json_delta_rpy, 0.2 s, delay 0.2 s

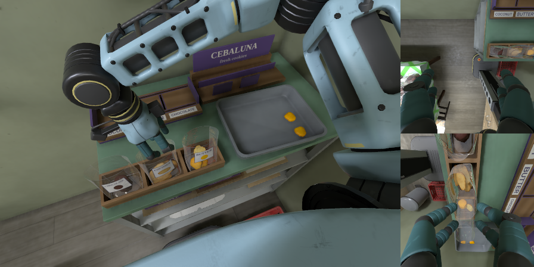R 363 -9 1028, 0 -26 -96, 100 1 0, 32, tips 19 -25 131, 19 24 131, -19 24 131, -19 -24 131. L 329 320 1220, 0 0 -100, 0 -100 0, 112, tips 19 66 131, 19 -66 131, -19 -66 131, -19 66 131. Base. Head -20 57. Camera 118 -22 1416, 51 -19 -84, -34 -94 0

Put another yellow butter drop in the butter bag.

{"right": {"position": {"x": 3.6, "y": -26.5, "z": 8.9}, "rotation": {"roll": -1.2, "pitch": 0.0, "yaw": 0.0}, "grip": 0.30, "thumb": {"thumb_x": 0.0, "thumb_y": -1.0, "thumb_z": -0.5}, "index": {"index_x": 0.0, "index_y": 1.4, "index_z": 0.4}, "middle": {"middle_x": 0.0, "middle_y": 1.5, "middle_z": 0.0}, "ring": {"ring_x": 0.0, "ring_y": -1.5, "ring_z": -0.4}}}
